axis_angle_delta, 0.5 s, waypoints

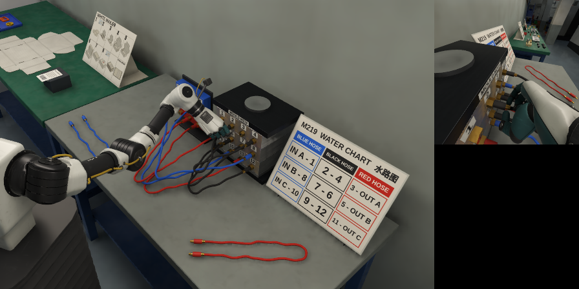R 648 -449 1027, 44 -27 -86, -53 -85 0, 4, tips 17 34 105, 18 62 107, 7 44 69, -10 41 61, -22 39 56. Base. Camera -555 -851 2010, 73 26 -64, 34 -94 1

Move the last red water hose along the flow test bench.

position: -1.8 -0.3 4.3; rotation: 0.11 0.20 0.97 11.9; gripper: 1.4; thumb: 0.0 -0.7 0.1; index: 0.0 0.6 0.0; middle: 0.0 0.0 0.5; ring: 0.0 0.0 0.5; little: 0.1 -0.1 0.3
base: 0.0 0.0 0.0
